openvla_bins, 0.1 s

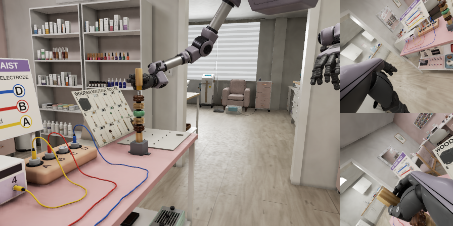R -135 -147 1054, 10 18 -98, -99 0 -10, 24, tips 16 25 124, 22 65 125, 5 65 125, -12 43 56, -28 40 51. L 493 -92 766, -7 100 -6, 86 9 50, 96, tips 15 12 123, 26 -105 124, 5 -106 125, -16 -106 122, -40 -102 103. Base. Camera 1141, 1 -98 -18

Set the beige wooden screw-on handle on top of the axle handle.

128 130 128 127 126 128 25 128 128 128 128 128 128 128 128 128 128 128 128 128 128 128 128 128 128 128 128 128 255 128 128 128 128 128 128 128 128 128 128 128 128 128 128 128 128 128 128
